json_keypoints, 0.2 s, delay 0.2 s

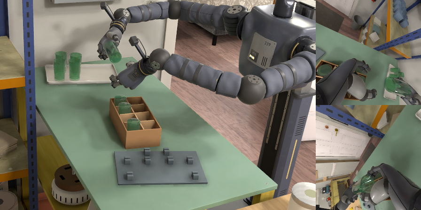R 611 -302 1058, 24 97 0, 68 -17 -71, 45, tips 16 16 125, 24 76 126, 7 76 125, -10 43 56, -22 41 51. L 638 -157 1029, -24 -92 -31, -76 -2 65, 55, tips 15 -12 124, 24 -82 125, 6 -82 125, -10 -40 66, -21 -39 60. Base. Camera 1432 1296 1771, -49 -74 -46, -85 51 9
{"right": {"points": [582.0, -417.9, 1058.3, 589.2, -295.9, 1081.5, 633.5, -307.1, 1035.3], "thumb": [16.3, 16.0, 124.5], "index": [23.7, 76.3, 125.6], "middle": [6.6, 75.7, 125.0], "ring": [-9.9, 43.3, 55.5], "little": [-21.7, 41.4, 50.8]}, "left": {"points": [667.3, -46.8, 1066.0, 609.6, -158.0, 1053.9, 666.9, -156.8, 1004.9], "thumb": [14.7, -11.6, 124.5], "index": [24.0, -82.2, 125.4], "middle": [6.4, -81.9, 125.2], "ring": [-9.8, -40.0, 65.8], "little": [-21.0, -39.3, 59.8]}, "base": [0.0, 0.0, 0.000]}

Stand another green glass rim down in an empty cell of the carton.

{"right": {"points": [581.9, -418.4, 1058.8, 594.1, -297.7, 1076.5, 628.2, -306.3, 1040.9], "thumb": [18.2, 37.1, 120.5], "index": [22.9, 64.7, 123.8], "middle": [6.4, 65.5, 122.4], "ring": [-10.3, 42.7, 55.6], "little": [-21.2, 41.4, 50.8]}, "left": {"points": [661.9, -72.3, 1054.5, 608.8, -183.7, 1079.2, 661.6, -194.8, 1025.9], "thumb": [14.6, -11.7, 124.5], "index": [24.0, -82.7, 125.3], "middle": [6.3, -81.7, 125.2], "ring": [-9.8, -40.0, 65.7], "little": [-21.6, -39.1, 59.2]}}
